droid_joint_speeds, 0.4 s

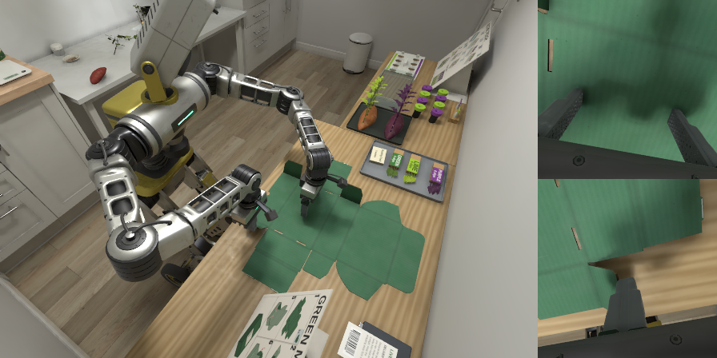R joints 95 40 -100 117 -93 82 -96, 383 -129 836, 5 -2 -100, -11 -99 1, 0. L joints 78 18 -86 74 79 -87 49, 511 68 785, 1 0 -100, -11 -99 0, 99. Torso joints 314. Base. Camera 600 -515 1552, -26 61 -75, 92 40 1

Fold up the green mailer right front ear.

[-0.10, -0.36, 0.13, -0.21, 0.00, -0.14, 0.15, 1.00, 0.00, 0.00, 0.00, 0.00, 0.00, 0.00, 0.01, 0.09, 0.000, 0.000, 0.000, 0.000]
